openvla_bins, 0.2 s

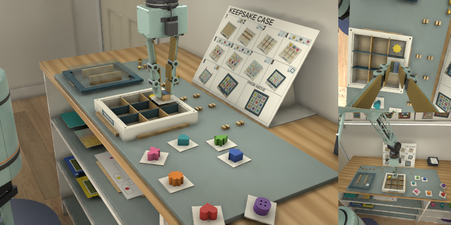R -17 -75 1228, 1 91 42, 88 -21 43, 27. Base. Camera 546, 0 -91 -43

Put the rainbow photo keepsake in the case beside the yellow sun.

128 136 132 128 128 128 26 128 128 128
